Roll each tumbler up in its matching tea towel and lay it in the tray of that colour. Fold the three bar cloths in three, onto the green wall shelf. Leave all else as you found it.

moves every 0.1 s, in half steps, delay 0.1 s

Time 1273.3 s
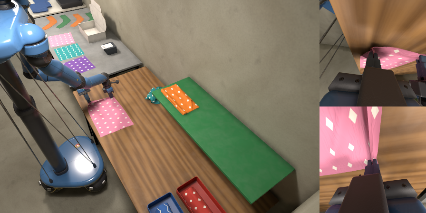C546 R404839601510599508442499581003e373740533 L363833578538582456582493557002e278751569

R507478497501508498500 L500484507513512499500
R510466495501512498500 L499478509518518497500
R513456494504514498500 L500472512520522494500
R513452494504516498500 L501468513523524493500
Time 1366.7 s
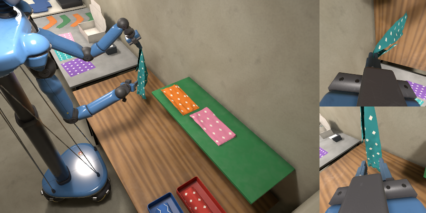C546 R461761559525537590597493476038e376754470 L472718604542587526414548481002e384714574

R495518504506498509500 L498498499514526509500
L500500500507514504500
R499502502502500501500 L500500500
hold
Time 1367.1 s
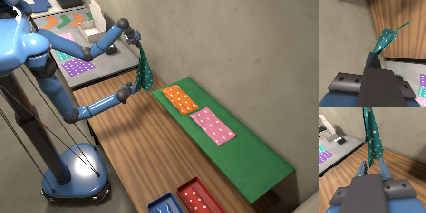C546 R460765560521534592597499477038e376754470 L472718604543586527410544500002e384715574

hold
hold
hold
hold
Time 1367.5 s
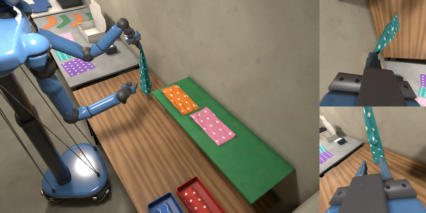C546 R460765560521533592597500477038e376754470 L472718604543586527410544500002e384715574

hold
hold
hold
hold
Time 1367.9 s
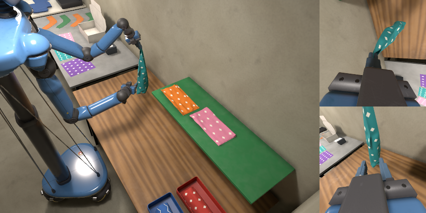C546 R460765560521533592597500477038e376754470 L472718604543586527410544500002e384715574

hold
hold
hold
hold
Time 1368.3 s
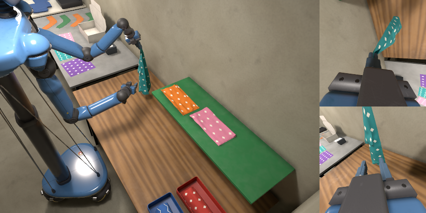C546 R460765560521533592597500477038e376754470 L472718604543586527410544500002e384715574

hold
hold
hold
hold
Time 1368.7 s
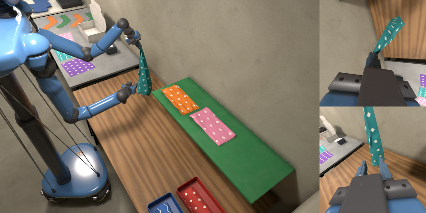C546 R460765560521533592597500477038e376754470 L472718604543586527410544500002e384715574

hold
hold
hold
hold
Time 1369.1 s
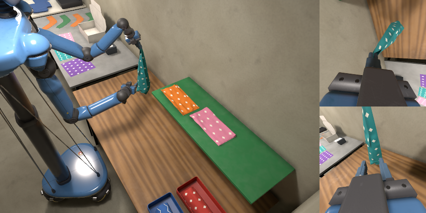C546 R460765560521533592597500477038e376754470 L472718604543586527410544500002e384715574

hold
hold
hold
hold
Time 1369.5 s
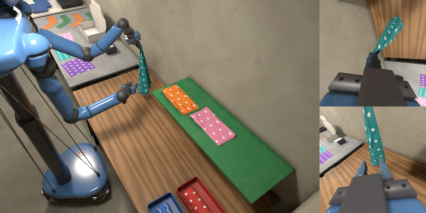C546 R460765560521533592597500477038e376754470 L472718604543586527410544500002e384715574

hold
hold
hold
hold
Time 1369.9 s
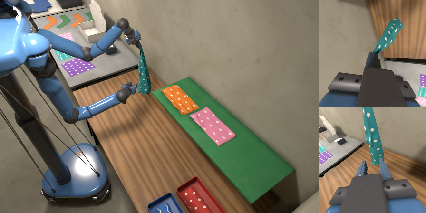C546 R460765560521533592597500477038e376754470 L472718604543586527410544500002e384715574

hold
hold
hold
hold
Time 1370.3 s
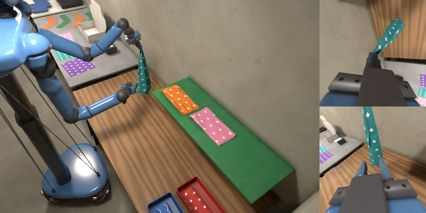C546 R460765560521533592597500477038e376754470 L472718604543586527410544500002e384715574

hold
hold
hold
hold
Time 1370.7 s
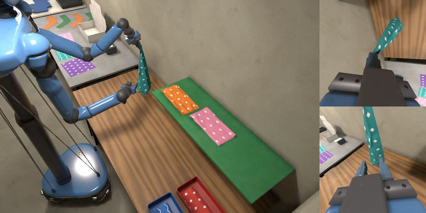C546 R460765560521533592597500477038e376754470 L472718604543586527410544500002e384715574

hold
hold
hold
hold
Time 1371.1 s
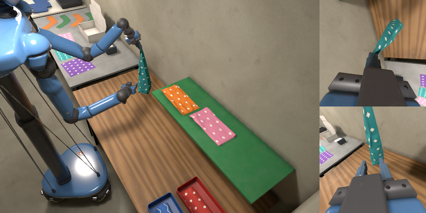C546 R460765560521533592597500477038e376754470 L472718604543586527410544500002e384715574

hold
hold
hold
hold
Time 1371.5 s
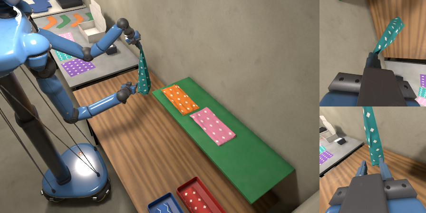C546 R460765560521533592597500477038e376754470 L472718604543586527410544500002e384715574

hold
hold
hold
hold
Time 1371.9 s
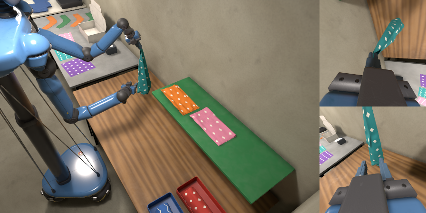C546 R460765560521533592597500477038e376754470 L472718604543586527410544500002e384715574

hold
hold
hold
hold
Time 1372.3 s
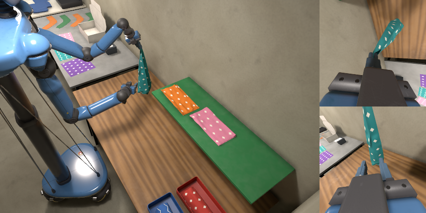C546 R460765560521533592597500477038e376754470 L472718604543586527410544500002e384715574

hold
hold
hold
hold
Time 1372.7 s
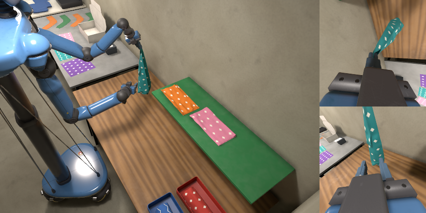C546 R460765560521533592597500477038e376754470 L472718604543586527410544500002e384715574

hold
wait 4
R506500513501496503497
R513498527503492507500
R518498542504488509500
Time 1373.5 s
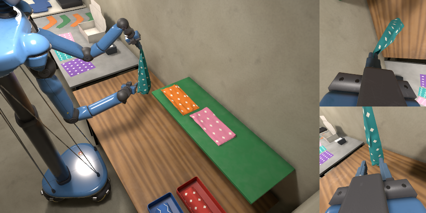C546 R461765561520533592598501479038e378753471 L472718604543586527410544500002e384715574

R521500553504486512500
R520498558504484512500
R517498560506484513500
R511498561506484513500
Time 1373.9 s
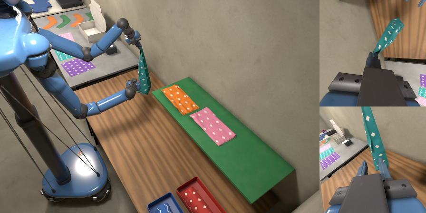C546 R465765572508531595599509489035e390750478 L472718604543586527410544500002e384715574

R506496558506484513500
R504498550504488509497
R502500539
R500502533502498501500
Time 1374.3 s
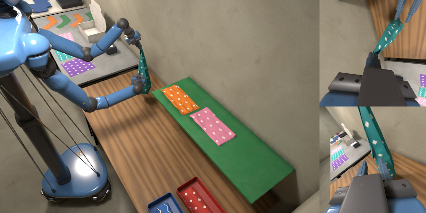C546 R467764585494527596598519501035e402745487 L472718604543586527410544500002e384715574

R498504529
R497508527 L498498499
R497508527
R496510526
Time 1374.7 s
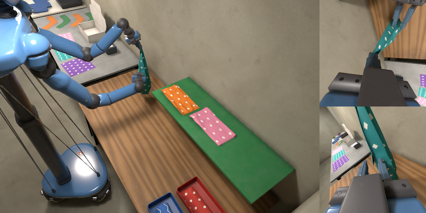C546 R467766592493527596598519502032e405742491 L472718604543586527410544500002e384715574

R496508526
R496506521
R496506514
hold
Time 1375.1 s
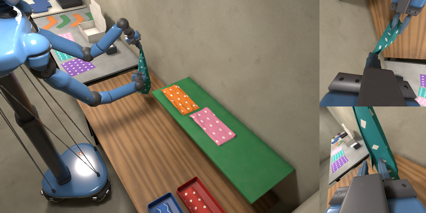C546 R466768597493527596598519502032e406741494 L472718604543586527410544500002e384715574

hold
hold
hold
hold
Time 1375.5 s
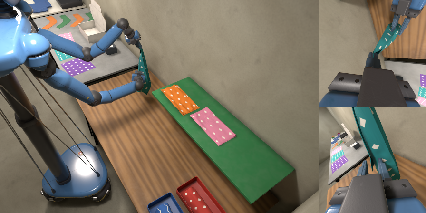C546 R466768598493527596598519502032e406740495 L472718604543586527410544500002e384715574

hold
hold
hold
hold
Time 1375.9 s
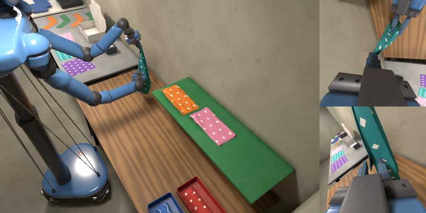C546 R466768598493527596598519502032e406740494 L472718604543586527410544500002e384715574

hold
hold
hold
hold
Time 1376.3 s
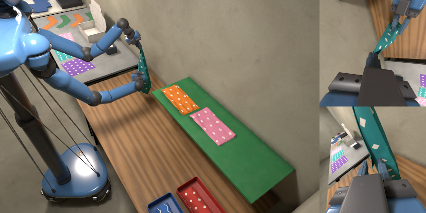C546 R466768598493527596598519502032e406740494 L472718604543586527410544500002e384715574

hold
hold
hold
hold
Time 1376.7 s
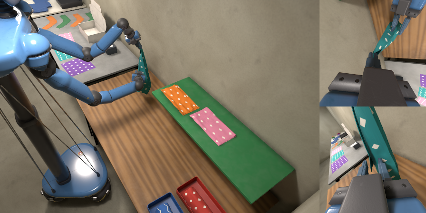C546 R466768598493527596598519502032e406740494 L472718604543586527410544500002e384715574

hold
hold
hold
hold
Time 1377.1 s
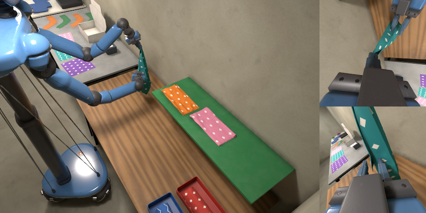C546 R466768598493527596598519502032e406740494 L472718604543586527410544500002e384715574

hold
hold
hold
hold
